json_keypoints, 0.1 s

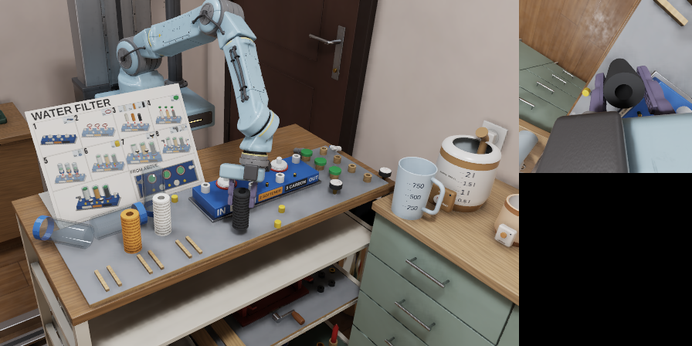R 739 -28 909, 30 -29 -91, -70 -71 0, 40. Base. Camera 1548 -616 1584, -69 52 -51, 58 81 5
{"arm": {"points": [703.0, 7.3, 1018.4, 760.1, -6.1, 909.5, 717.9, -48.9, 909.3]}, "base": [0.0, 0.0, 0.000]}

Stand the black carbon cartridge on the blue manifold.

{"arm": {"points": [681.3, 34.6, 1054.4, 735.7, 19.7, 945.5, 701.3, -17.7, 945.3]}}
